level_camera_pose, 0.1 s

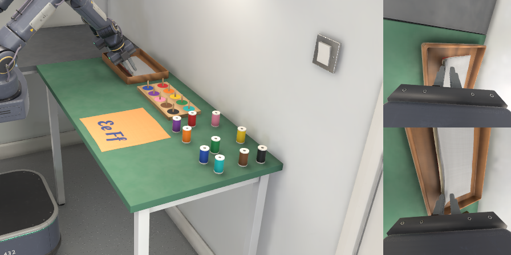R -213 794 1943, 44 87 23, 76 -50 42, 13. L -308 793 2119, 44 87 23, 76 -50 41, 13. Base. Camera 1617, 3 48 88, 100 -6 0
R447699736544587523576450542013 L423698780544587523576450541013 B500500500

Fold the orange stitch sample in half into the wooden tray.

R446698736544587523576450542013 L422698779544587523576450541013
